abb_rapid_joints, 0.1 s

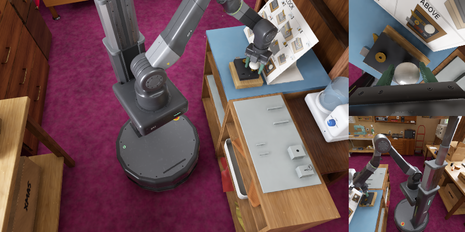R joints -83 48 86 0 46 155, 183 504 81, 0 1 -100, 95 32 0, 61. Torso joints 402. Base. Camera 714 -268 1044, -46 26 -85, 55 84 -4
MoveAbsJ [-83.4,47.7,85.6,0.1,46.2,154.6], vmax, fine, tool0;
g_MoveTo 61.4;
Set_torso [402.4];
Set_base [0.0,0.0,0.0];

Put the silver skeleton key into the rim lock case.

MoveAbsJ [-83.4,46.2,85.4,0.1,47.9,154.6], vmax, fine, tool0;
